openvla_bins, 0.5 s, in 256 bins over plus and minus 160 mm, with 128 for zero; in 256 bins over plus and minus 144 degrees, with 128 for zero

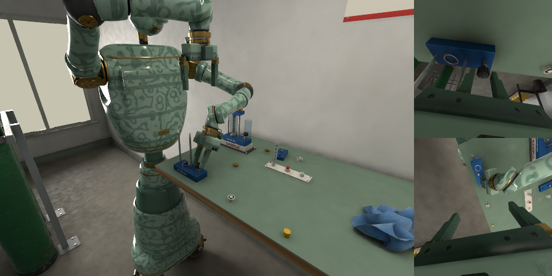R -21 -178 641, 1 92 39, 76 -26 60, 110. L -34 102 786, -34 94 8, 63 29 -72, 35. Base. Camera 467, -1 -92 -39

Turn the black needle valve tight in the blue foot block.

128 128 128 128 128 128 255 128 129 128 128 155 139 51 128 128 128
